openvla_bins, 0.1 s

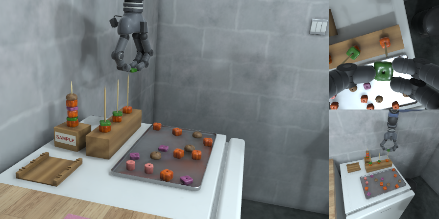R -104 -126 1045, -5 95 31, 56 -23 79, 20, tips 0 -23 158, 15 20 160, -15 20 160. Base. Camera 419, 6 -95 -31

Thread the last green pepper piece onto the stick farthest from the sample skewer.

127 128 129 128 128 128 9 128 128 128 128 128 128 128 128 128 128 128 128
